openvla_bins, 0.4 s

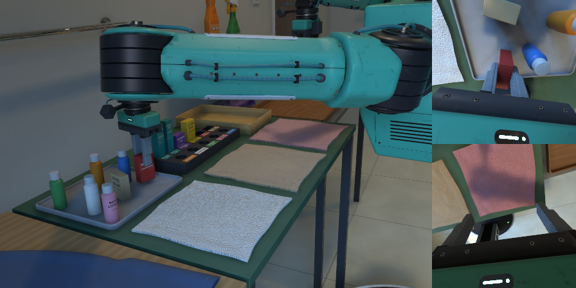R 279 -262 1253, 6 94 33, 57 -30 77, 110. L -178 37 991, 5 94 33, -73 -19 66, 21. Base. Camera 1173, -6 -94 -33

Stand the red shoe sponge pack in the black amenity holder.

128 128 128 128 128 128 255 125 80 111 128 128 128 41 128 128 128
